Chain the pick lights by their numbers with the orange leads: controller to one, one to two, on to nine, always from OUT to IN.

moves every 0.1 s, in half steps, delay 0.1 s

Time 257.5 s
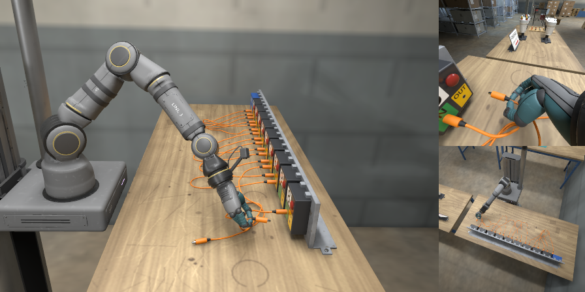C523 R527629434563576517500523403000t515534590i515548592m506537555e441542482

R540518504
R522510502502494498500
Rt500502499
Ri500497499m500500501
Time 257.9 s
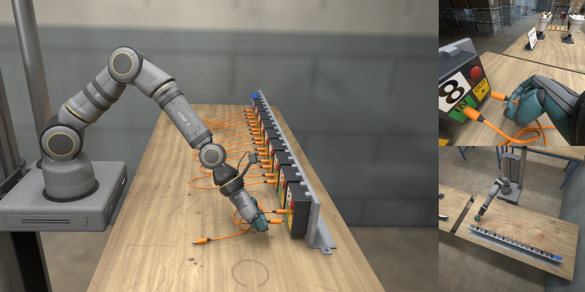C523 R533631435562574524510524403000t515534590i515548592m506537555e444544478

hold
hold
R502500500500508504500m500500501
R506500502500514508500
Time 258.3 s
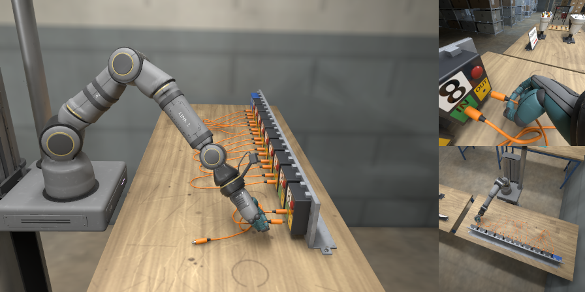C523 R533631435562574524510524403000t514534591i515548592m506537556e444544478

R510500506500518510500
R512500506500520510500
R514500504500516508500
R514500502
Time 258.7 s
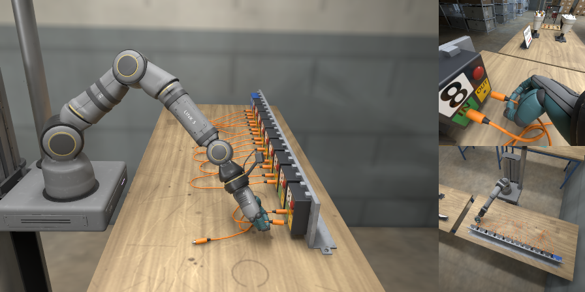C523 R535632436560578518498524403000t514534591i515548592m506537557e447548483

R514500500
R514500500
R516498502
R518500502
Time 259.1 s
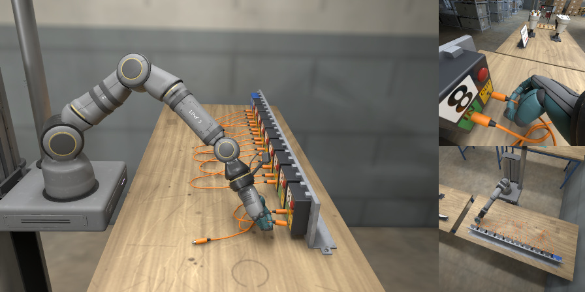C523 R537632436560579516495524403000t514534590i515548592m506537557e448549483

R518500502
R510502500
R504500500t501502499
R500500498t501503499i500498499
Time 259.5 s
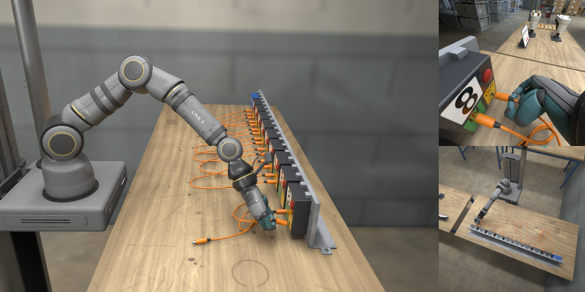C523 R538632436560579516495524403000t514535590i516546591m506537556e448550483

Rm500500499
hold
hold
R490500498
